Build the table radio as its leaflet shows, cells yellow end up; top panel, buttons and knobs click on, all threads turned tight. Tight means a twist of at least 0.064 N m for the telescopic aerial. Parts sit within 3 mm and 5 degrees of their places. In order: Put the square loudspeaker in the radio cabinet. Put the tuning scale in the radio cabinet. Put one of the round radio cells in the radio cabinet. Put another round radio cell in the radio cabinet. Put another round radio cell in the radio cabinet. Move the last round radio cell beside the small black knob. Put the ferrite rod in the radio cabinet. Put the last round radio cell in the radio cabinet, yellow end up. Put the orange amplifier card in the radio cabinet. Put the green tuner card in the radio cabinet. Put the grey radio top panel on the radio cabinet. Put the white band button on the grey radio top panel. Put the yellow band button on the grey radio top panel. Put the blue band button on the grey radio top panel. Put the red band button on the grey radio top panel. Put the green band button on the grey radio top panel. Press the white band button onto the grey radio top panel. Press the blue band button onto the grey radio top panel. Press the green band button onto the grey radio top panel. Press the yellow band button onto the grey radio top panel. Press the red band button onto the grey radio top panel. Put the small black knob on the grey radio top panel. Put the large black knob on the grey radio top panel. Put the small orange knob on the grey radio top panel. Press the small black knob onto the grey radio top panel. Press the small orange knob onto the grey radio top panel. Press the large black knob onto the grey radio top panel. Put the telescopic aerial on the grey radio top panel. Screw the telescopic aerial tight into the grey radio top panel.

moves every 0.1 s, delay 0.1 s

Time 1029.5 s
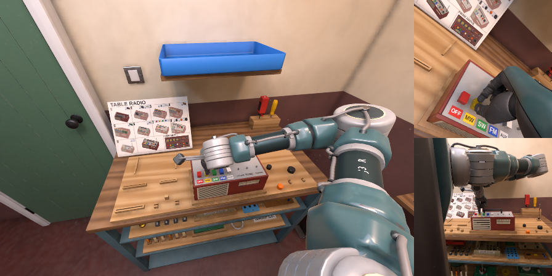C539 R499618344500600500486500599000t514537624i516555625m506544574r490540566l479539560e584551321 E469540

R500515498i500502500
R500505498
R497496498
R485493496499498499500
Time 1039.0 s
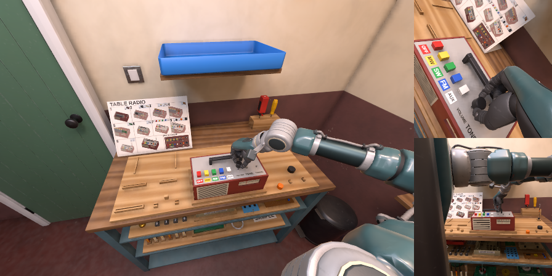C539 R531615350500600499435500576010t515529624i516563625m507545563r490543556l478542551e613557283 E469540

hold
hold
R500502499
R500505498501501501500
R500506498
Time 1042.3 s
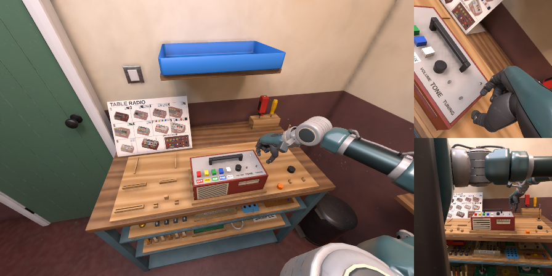C539 R562617359499600500445500583018t516524624i515571626m506543574r490540566l479540559e617560268 E469540

R547525512500506499500
R547525513500505500500
R547525513500505500500
R546524512500505499500
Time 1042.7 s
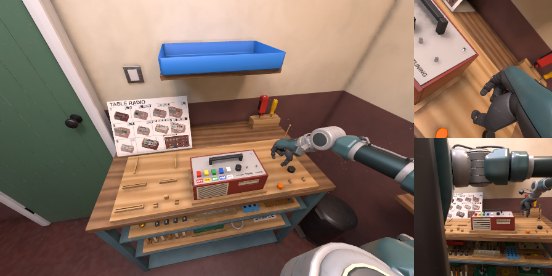C539 R582627364499600499452500588018t516524624i515571626m506543574r490540566l478539560e617560268 E469540

R544523512500504499500e497509510
R538520510501503499500
R529515508501503499500
R519510504
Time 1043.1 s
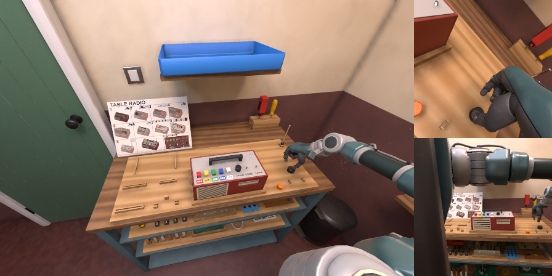C539 R599638369500600499456501590018t516524624i515571626m506543574r490540566l478539560e616564271 E469540

R510505502
hold
hold
R499499499
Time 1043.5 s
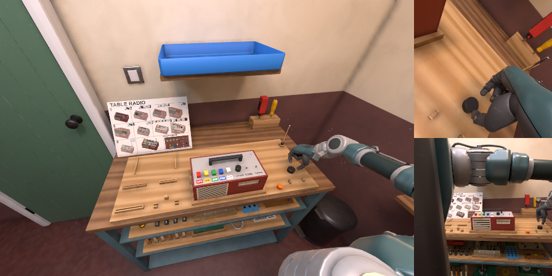C539 R603640371500600499457501590018t516524624i515571626m506543574r490540566l478539560e616564272 E469540

hold
hold
R498508500t499494500i500505500
R498517501500500501500t499492500i500506500
R498521501
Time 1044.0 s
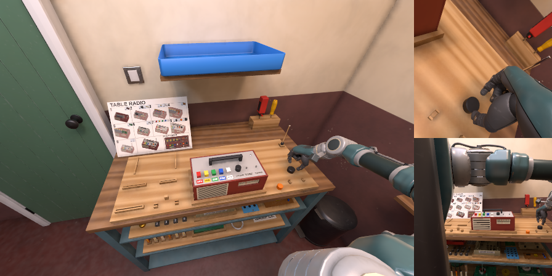C539 R603643371500600499457501590024t515520624i515575626m506543574r490540566l478539560e615565274 E469540

R498518500t500497500
R499512498
R499506499
hold
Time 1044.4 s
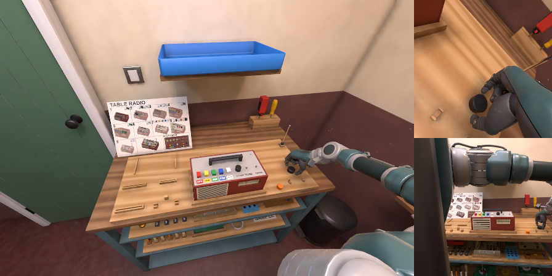C539 R603649371499600499457500590029t515516624i515577626m506543574r490540566l478539560e615566276 E469540

hold
hold
Rt500504500i500496500
Rt500506500i500494500
Ri500494500
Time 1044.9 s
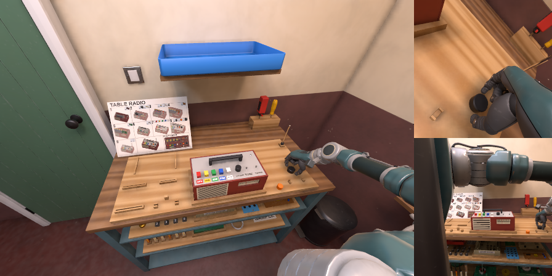C539 R603649371499600499457500590024t515519624i515574626m506543574r490540566l478539560e614566277 E469540

Rt500504500i500494499
Rt500504500i500494499
Ri500494500
Rt500501500i500499500
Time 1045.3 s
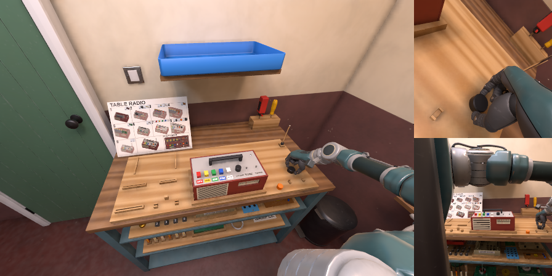C539 R603649371499600499457500590018t515523624i515569625m506543574r490540566l478539560e614566277 E469540

Rt501505499i501495499m500500499r500500499l500501499
Rt501510498i501491497m500500497r500500497l501500497
Rt501511497i501490497l501501497
R498497498t501512497i501489497m500500497r500500497
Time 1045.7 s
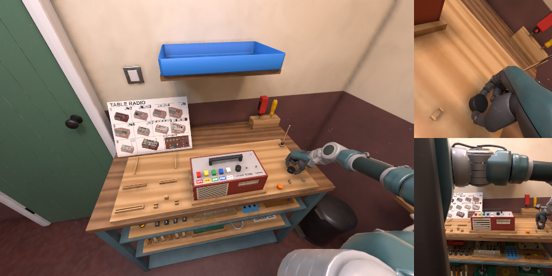C539 R603649371499600499457500590017t515524624i515568625m506544572r490540564l479539557e614566277 E469540

R496486497500502500500m500500497r500500497l501500497
R492474496500504500500m500500497r500500497l500500498
R481465493499508500500t500511498m500500497r500500497l500500498e505489486
R469460489499512500500m500500497r500500497l500500498e506485481
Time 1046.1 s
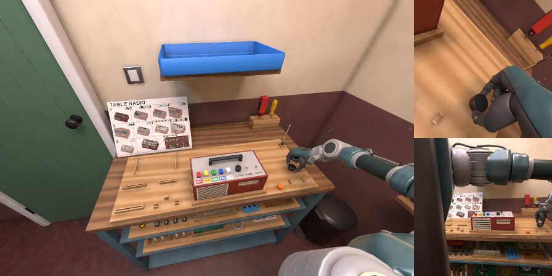C539 R600641370499600499463501593016t515524624i515568625m506544568r490540560l479540555e616562272 E469540

R460459486500515500500e505483482
R457461485500517500500m500500497r500501497l500501498e503487487
R456463486500518501500e501495493
R455464486500519501500
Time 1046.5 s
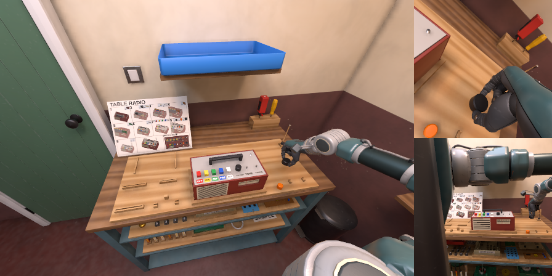C539 R583624364499600499485501599016t515524624i515568625m506544565r490541557l479540552e618557266 E469540

R456464486500520501500t501511498m500501498r499501499l500501499
R456464485500520500500
R454466485499519501500
R453472485499517501500r500502499
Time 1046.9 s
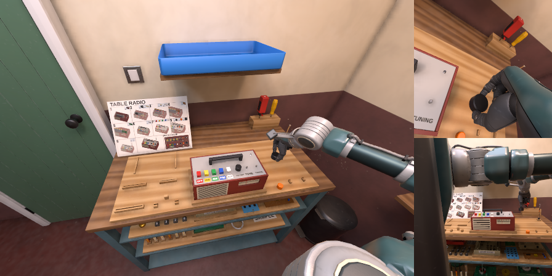C539 R566609358499600500513500599017t515524624i515568625m506545563r490542556l478541551e617556270 E469540

R456491486499515500500
R461511487499514500500
R475524491499510500500
R489525496500506500500
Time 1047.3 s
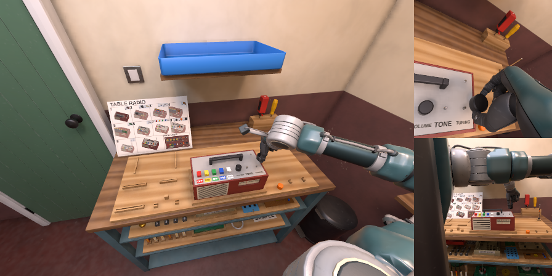C539 R551611353499600500532500595017t515524624i515568625m506545563r490543556l478541551e613556283 E469540

R498518498
R500508498
R500502499
hold
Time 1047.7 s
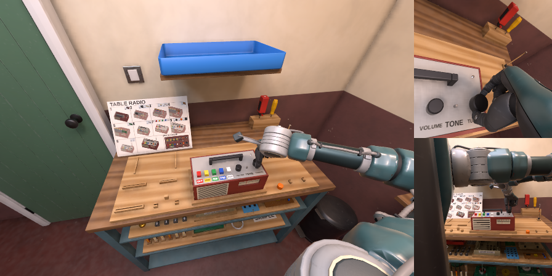C539 R550616353499600500534500594017t515524624i515568625m506545563r490543556l478541551e612556285 E469540

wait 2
R501499499
R502500499500501500500
R502501499
R500503499
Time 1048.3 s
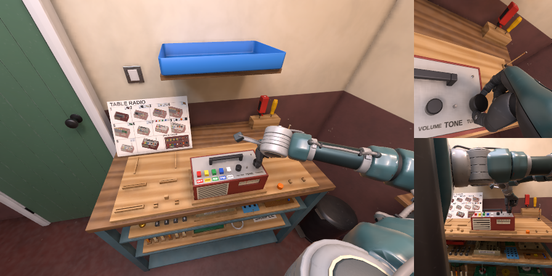C539 R551616353499600500534500594017t515524624i515568625m506545563r490543556l478541551e612556285 E469540

R499504499
R499505499
R500505499e501503499
R500504499
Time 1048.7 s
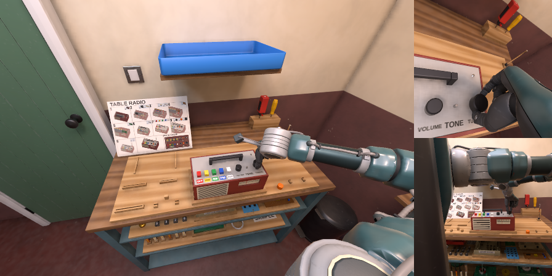C539 R551618353499600500534501594017t515524624i515568625m506545563r490543556l478541551e612556285 E469540

R500502499
hold
R499500498
hold
Rt501508498i501492498
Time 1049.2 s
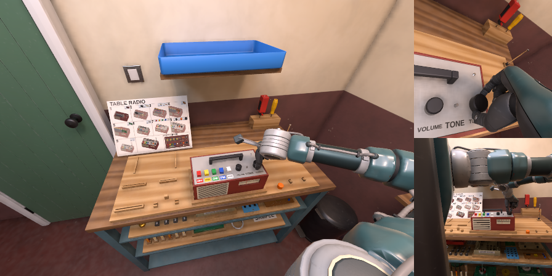C539 R551618353499600500534500594017t515524624i515568625m506545563r490543556l478541551e612556285 E469540

Rt500503500i500497500
Rt500499500i500501500
Rt500499500i500501500
Rt500498500i500502500
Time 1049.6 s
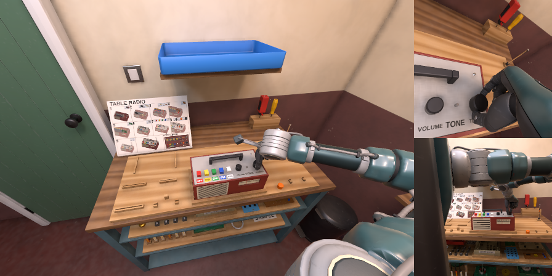C539 R551618353499600500534500594019t514523624i515569625m506545563r490543556l478541551e612556285 E469540

Rt500498500i500502500
Rt500496500i500504500
Rm500499503r500499502l500499502
Rm500499506r500496504l500499504
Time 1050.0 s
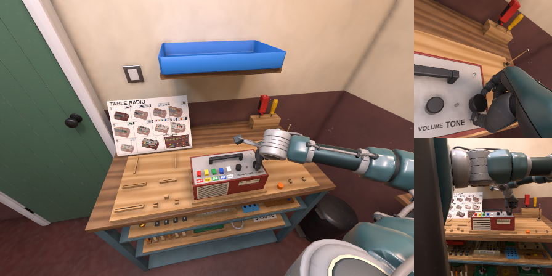C539 R551618353499600500534501594024t514520624i515573625m506545563r490543556l478541551e612556285 E469540

Ri500501500r500499505l500499503
R500497499i500501500m500500506r500499503l501499505
R503488498500503500500m500500506r500501504l501499504
R508479497500506500500l501499504
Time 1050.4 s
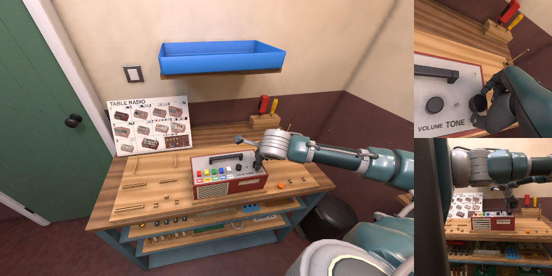C539 R551618353499600500535501594025t514519624i515575625m506543570r490541561l478540556e613556284 E469540

R521481494500511500500r500500503
R534488491500516500500r500500502
R540497490500519500500
R538503490500519500500r500499501e507502479
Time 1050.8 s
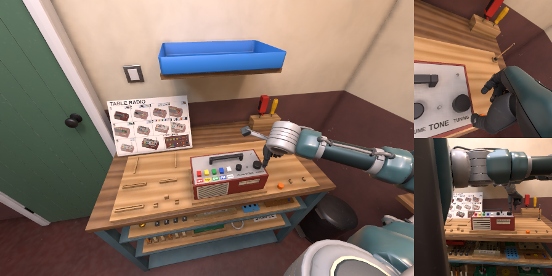C539 R562611351499600500551501586026t514518624i515575625m506543574r490541565l479539559e615555277 E469540

R534510491500519499500r500499501e505503485
R530516493500519499500e503502492
R525524494499519499500r500500501
R520531495499519500500
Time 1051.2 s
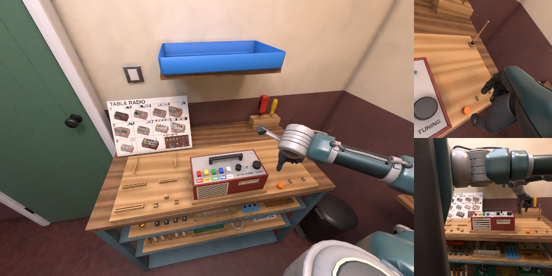C539 R576617348499600500572500569026t514518624i515575625m506543574r490540566l479539559e616556273 E469540

R514537497500519500500
R509540498500518499500
R504536499500514499500
R500528499500509500500
